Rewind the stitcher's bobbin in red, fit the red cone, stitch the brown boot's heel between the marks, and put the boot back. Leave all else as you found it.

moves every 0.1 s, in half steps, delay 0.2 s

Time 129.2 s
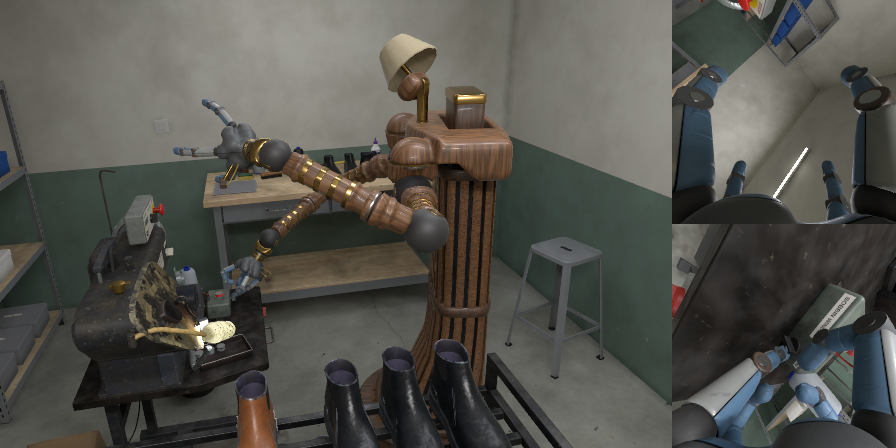C521 R380766742442578474420440496016t500499679i534500632m500534632r466500632e486683837 L409577614430500571429504430195t500610679i610500679m500390679r390500679e551622543

R507492479537500509500e455484442
R507496479538500507500e455484436
R507498477536500507500e457486432
R506500474536498508500t500502499e460488429
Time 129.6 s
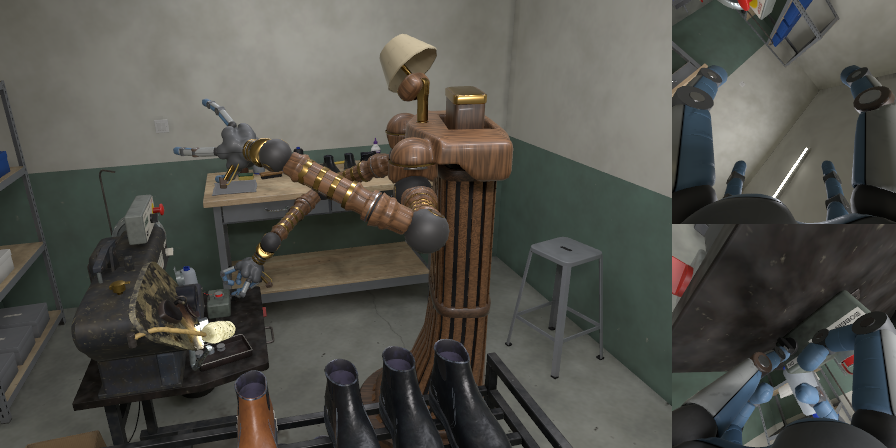C521 R380765740438578497424439479016t500499679i534500632m500534632r466500632e478679828 L409577614430500571429504430195t500610679i610500679m500390679r390500679e551622543

R506502474536498508500t500503499e463490424
R507504473534498506500
R508508475534498506500
R508510475533498505500t500502499
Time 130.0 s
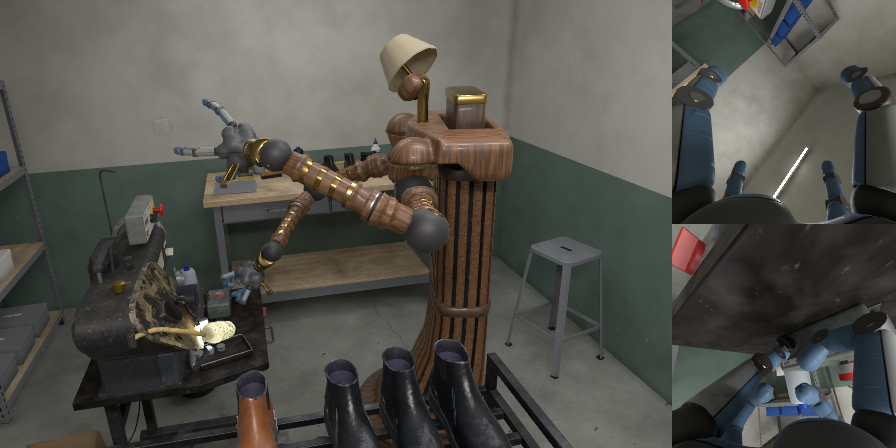C521 R381764739434572519427443463016t500499679i534500632m500534632r466500632e470675815 L410577614430500571429504430195t500610679i610500679m500390679r390500679e551622543

R506512474529498503500t500501499
R507512477518496503500
R505510483506496500500
R504500495491496496500t500504498e498492510
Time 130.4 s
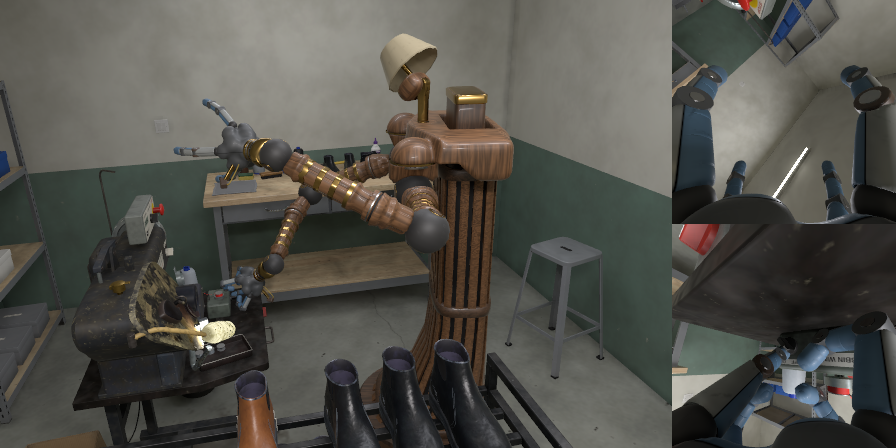C521 R381764737431562537429450450016t500498680i534500632m500534632r466500632e465675800 L410577614430500571429504430195t500610679i610500679m500390679r390500679e551622543

R504488506479496493500t500504498
R512480514473498493500t500505497
R525474519470500494500t500506497
R547478526468502499500t500501499
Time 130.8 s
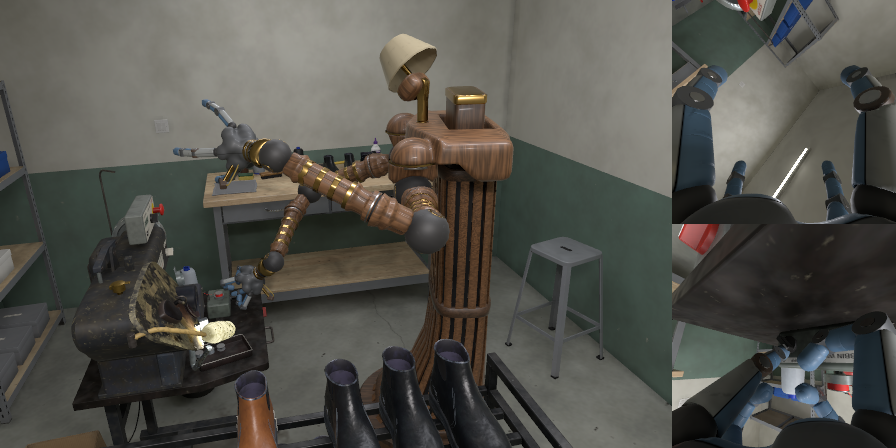C521 R381763737431566531429449452015t500499679i534500632m500534632r466500632e465673802 L409577614429500571429505430195t500610679i610500679m500390679r390500679e551622543

R567484530466502503500t500498501e548514598
R578486531466502503500e554518594
R579488529468502504500t500498501e562524589
R578488526468504504500e569528583
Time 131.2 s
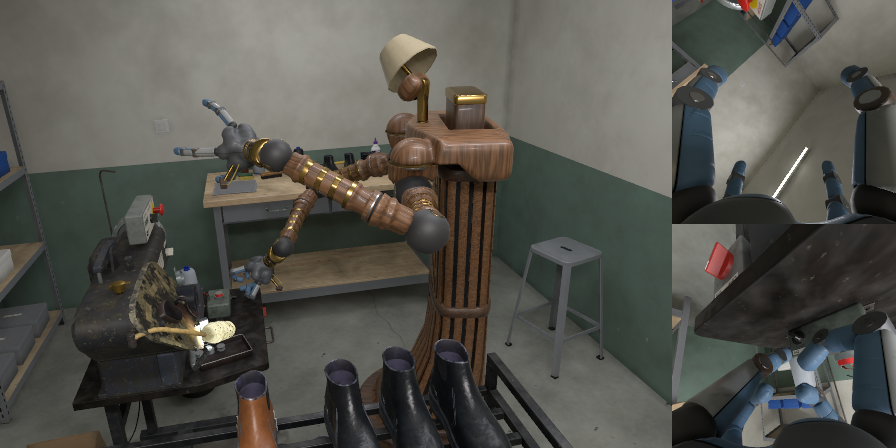C521 R392759742432571515429439466013t500502678i534500632m500534632r466500632e472675822 L410577614430500571429504430195t500610679i610500679m500390679r390500679e552622543

R578488526468504504500e575528579
R578490526468504504500e583530576
R572488526471502503500e584526570
R545492517481502503500e553516539
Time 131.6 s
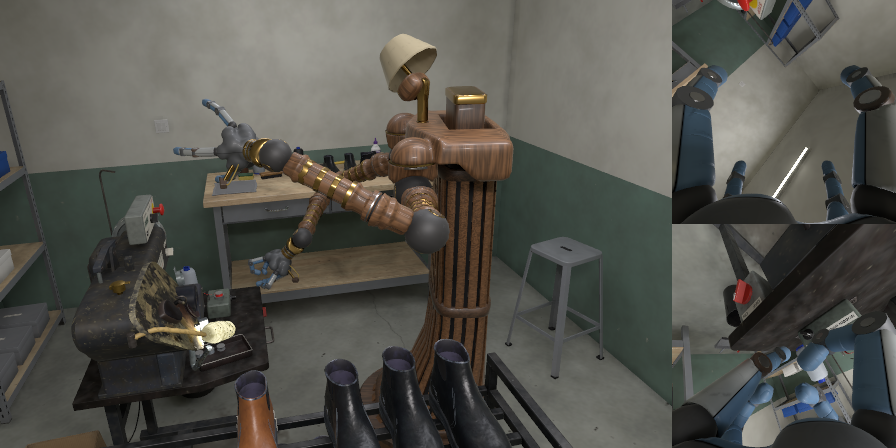C521 R409756747429571500430430484014t500500678i534500632m500534632r466500632e488680841 L410577614430500571429504430195t500610679i610500679m500390679r390500679e551622543

Re515506511
hold
R500500500
hold
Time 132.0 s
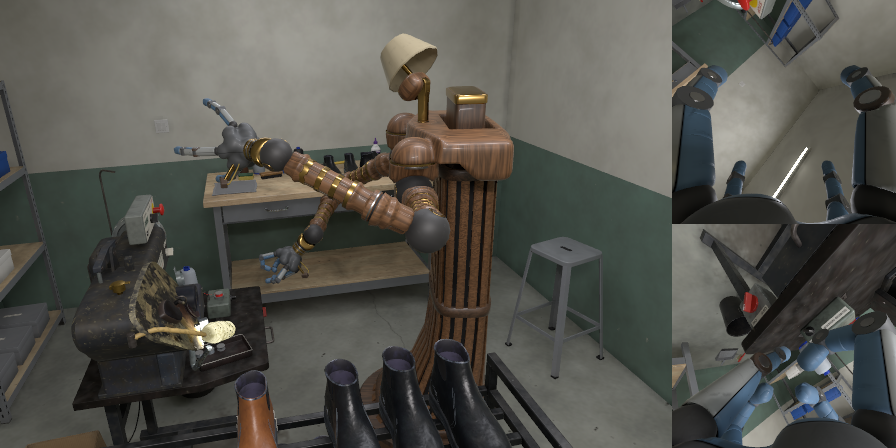C521 R417755749428569493431428493014t500500678i534500632m500534632r466500632e500684850 L410577614430500571429504430195t500610679i610500679m500390679r390500679e551622543

hold
hold
hold
Rt500494503i501500505m500501505r499500505
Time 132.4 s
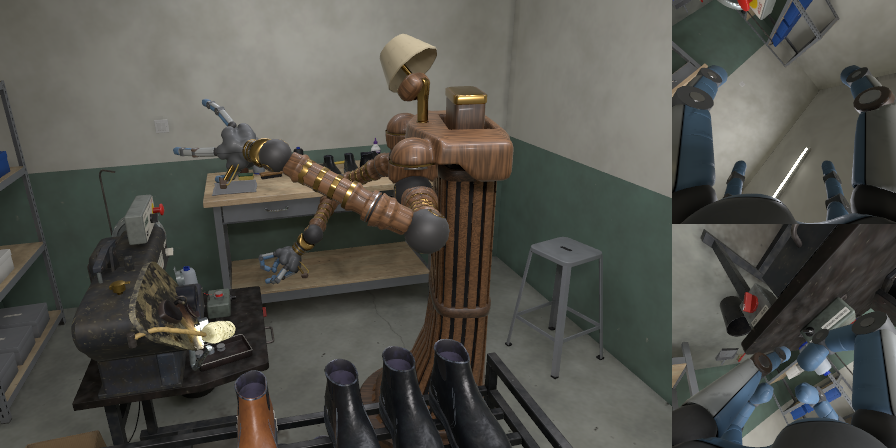C521 R417755749428569493431428493014t500500678i534500632m500534632r466500632e500683850 L410577614430500571429504430195t500610679i610500679m500390679r390500679e551622543

Rt500467511i511500525m500511525r488500525
Rt500428511i540500544m500540544r460500544
Rt500415502i560500540m500559540r440500540
Rt500424489i558500521m500558521r442500521
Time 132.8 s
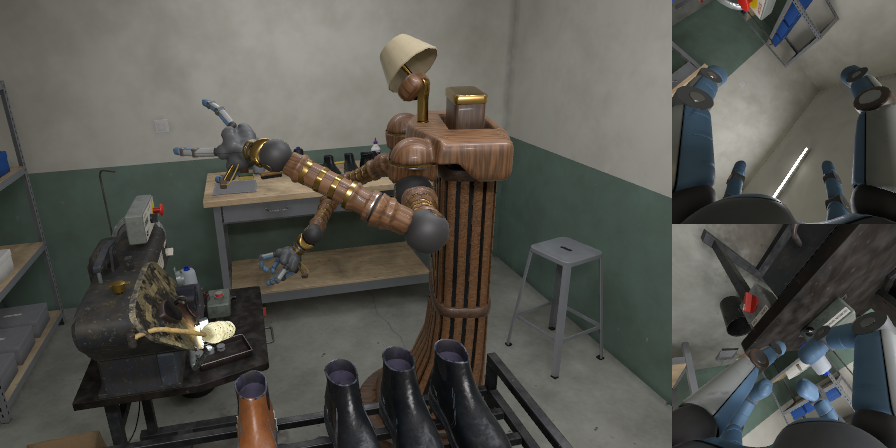C521 R417755749428569493431428493040t500480686i540500649m500540649r460500649e500683850 L409577614430500571429504430195t500610679i610500679m500390679r390500679e551622543

Rt500456488
Ri519500498m500520498r480500498
hold
Rr495500499
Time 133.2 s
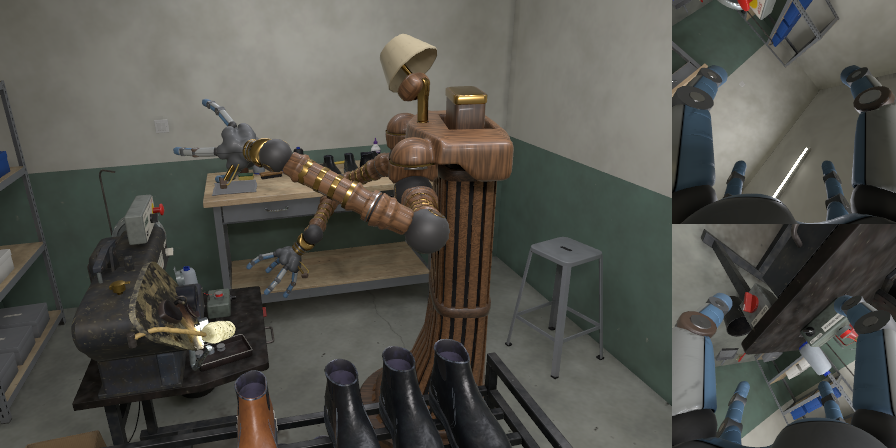C521 R417755749428569493431428493190t500393680i603500680m500603680r397500680e500683850 L410577614430500571429504430195t500610679i610500679m500390679r390500679e551622543

hold
hold
Rt500508502i492500502m500492502r508500502
Rt500528508i482500505m500482505r518500505
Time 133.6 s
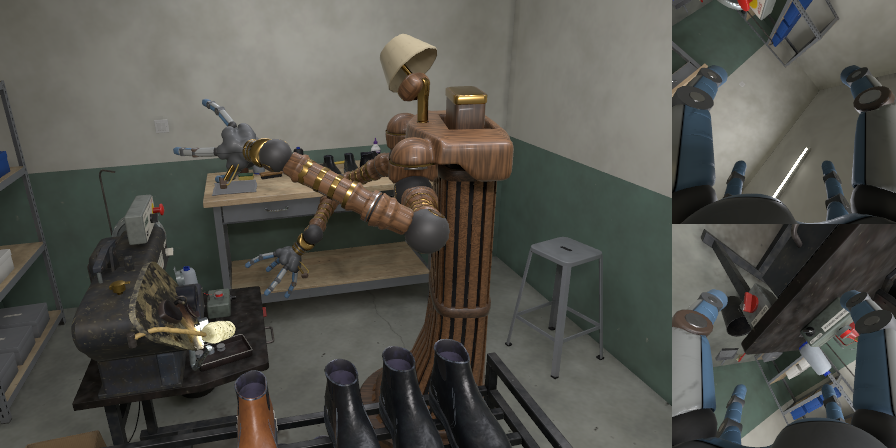C521 R417755749428569493431428493195t500390679i609500679m500609679r391500679e500683850 L409577614430500571429504430195t500610679i610500679m500390679r390500679e551622543

Rt500528507i482500505m500482505r518500505
Rt500528505i482500504m500482504r518500504
Rt500529503i482500503m500482503r518500503
Rt500527501i482500502m500482502r518500502
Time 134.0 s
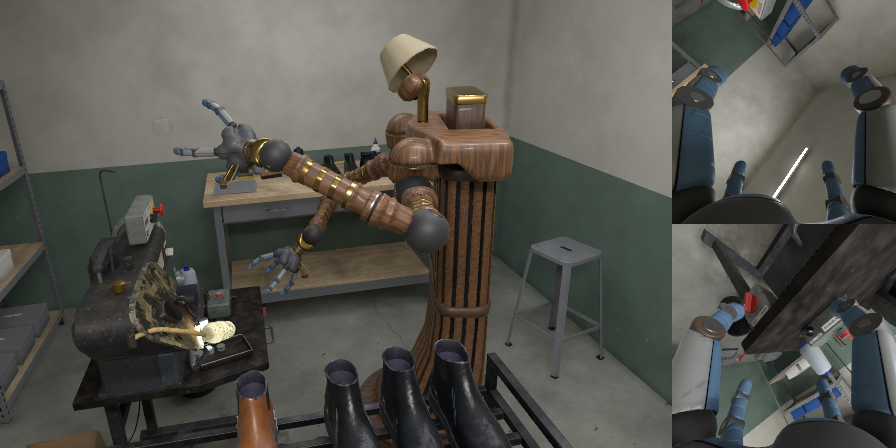C521 R417755749428569493431428493157t500417686i593500683m500593683r407500683e500683850 L409577614430500571429504430195t500610679i610500679m500390679r390500679e551622543

Rt500520499i482500501m500482501r518500501
Rt500510498i482500500m500482500r518500500
Rt500508496i482500499m500482499r518500499
Rt500509495i482500498m500482498r518500498
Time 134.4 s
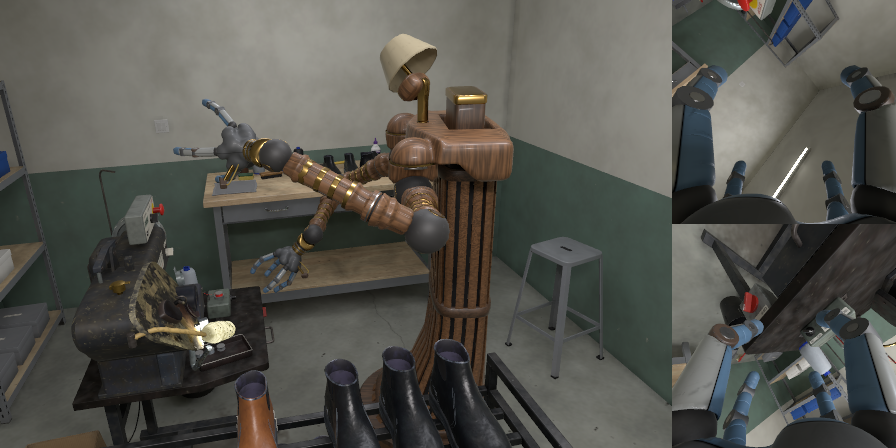C521 R417755749428569493431428493105t500447687i571500686m500572686r428500686e500683850 L409577614430500571429504430195t500610679i610500679m500390679r390500679e551622543

Rt500511495i482500498m500482498r518500498
Rt500509495i484500497m500483497r517500497
R503504503499500502500t500506497i488500497m500487497r513500497
R514530512498498514500i492500497m500491497r508500497
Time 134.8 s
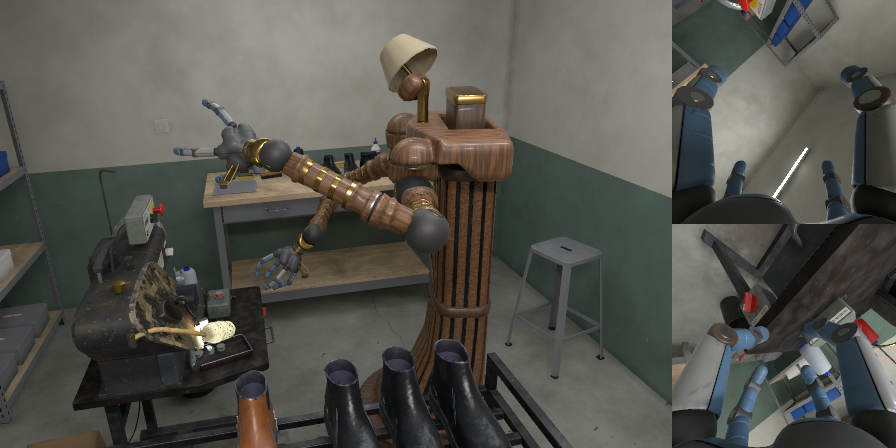C521 R417755749428569493431428493072t500458681i550500684m500550684r450500684e500683850 L409577614430500571429504430195t500610679i610500679m500390679r390500679e551622543

R525558523497496527500i494500497m500494497r506500497
R530570526495496533500e587572510
R529570523494496534500e585570503
R523570518494496534500e581570493
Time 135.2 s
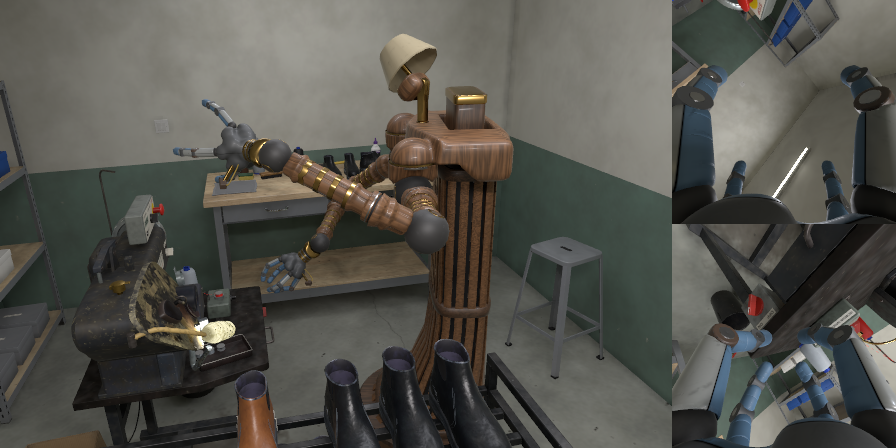C521 R419763752420559491441420493056t500463679i539500680m500538680r461500680e508690852 L409577614430500571429504430195t500610679i610500679m500390679r390500679e551622543

R515570515494496534500e575568482
R506568511494496534500e562564472
R499568508494496534500e547560461
R493566506495496533500
